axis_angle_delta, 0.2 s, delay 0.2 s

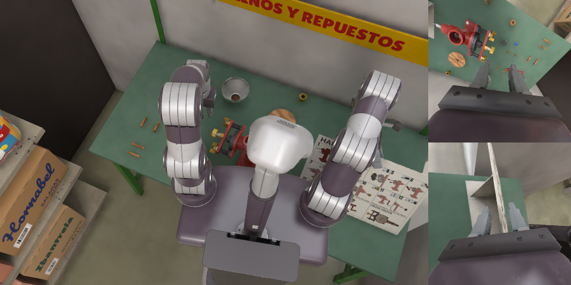R 288 -395 243, -55 -44 -71, -84 23 50, 40. L 315 214 383, -1 0 -100, 0 100 0, 42. Base. Camera -279 24 1515, 39 11 -91, 17 -98 -4

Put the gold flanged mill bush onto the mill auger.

right position: -0.9 -0.8 -1.2; rotation: -0.37 -0.68 0.64 0.3
left position: 0.0 0.0 0.0; rotation: 0.76 0.65 0.00 0.1
base: 0.0 0.0 0.0
